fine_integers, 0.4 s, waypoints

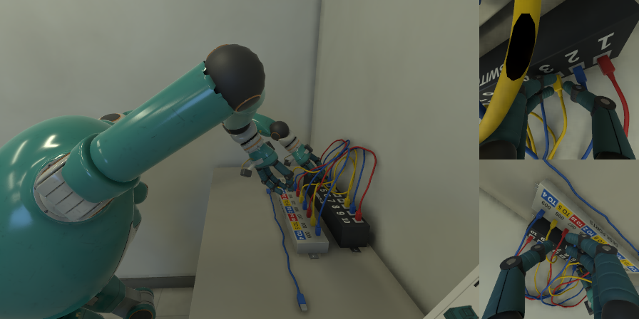R 555 -113 154, 55 -18 -82, -29 87 -39, 19, tips 0 -18 145, 12 18 147, -12 18 147. L 795 46 95, 65 -29 -70, 63 73 28, 11, tips 0 15 145, 12 -12 145, -12 -15 147. Base. Camera 226 -723 479, 29 90 -33, 95 -31 -1
55498,-11340,15374,-5428,25210,-4112,1870,0,-1810,14532,1152,1772,14704,-1152,1767,14680,79511,4592,9496,9381,21553,-61,1089,0,1463,14484,1151,-1161,14548,-1152,-1510,14655,0,0,0

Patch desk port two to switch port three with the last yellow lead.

53767,-17113,13529,-8919,26640,-4759,1924,0,-1741,14530,1151,1808,14698,-1152,1788,14686,78031,5227,10993,9370,21558,-51,1541,0,1774,14559,1151,-1589,14621,-1152,-1544,14618,-69,43,-8
